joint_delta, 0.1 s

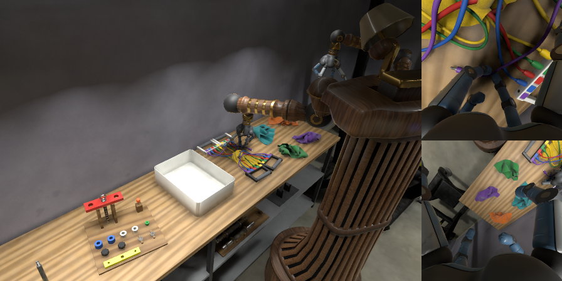R joints 47 107 -70 113 113 -100 44, 570 -153 526, 0 0 -100, 88 47 0, 163, tips 0 -148 155, 79 1 179, 0 35 132, -80 0 179. L joints 47 83 -119 91 79 -66 -32, 682 327 20, -1 8 -100, -16 98 8, 163, tips 0 149 155, 14 1 180, 0 -34 132, -9 1 180. Torso joints 399. Base. Camera -903 1095 1170, 80 -26 -54, -28 -96 5

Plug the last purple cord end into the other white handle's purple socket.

R500500500500501500500499t500500500i501501500m500500500r500500500 L501492509491500493565500t500500500i497499499m500501500r504501499 B500500500
